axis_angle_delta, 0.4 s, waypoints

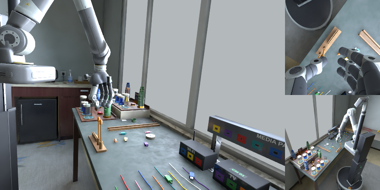R 433 74 224, 3 6 -100, 46 89 6, 26, tips 0 -26 176, 30 24 178, 0 24 178, -30 24 178. Base. Camera 628 -779 421, 3 99 -15, 100 -2 8

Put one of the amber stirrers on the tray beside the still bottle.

position: 0.4 -3.9 -2.5; rotation: -0.08 0.04 -1.00 0.7; gripper: 2.6; thumb: 0.0 0.0 0.0; index: 0.0 0.0 0.0; middle: 0.0 0.0 0.0; ring: 0.0 0.0 0.0
base: 0.0 0.0 0.0
